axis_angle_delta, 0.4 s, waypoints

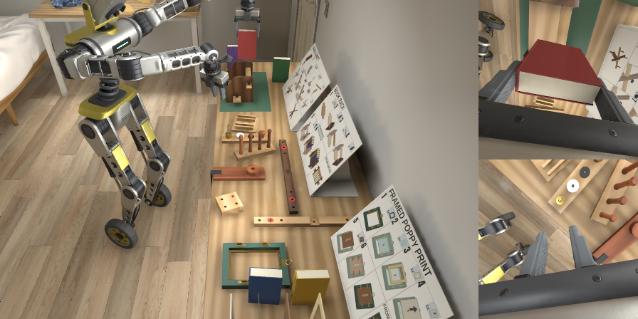R 534 43 265, 5 24 -97, 98 -18 0, 30. L 459 514 340, 0 -1 -100, 94 34 0, 94. Base. Camera 1164 -1169 1068, -31 70 -65, 91 41 0

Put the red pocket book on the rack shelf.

right position: 0.1 -0.2 0.0; rotation: 1.00 0.09 -0.03 0.1
left position: 0.2 -0.2 0.1; rotation: 0.53 0.85 -0.01 0.1; gripper: 8.1
base: -4.4 -0.3 6.2
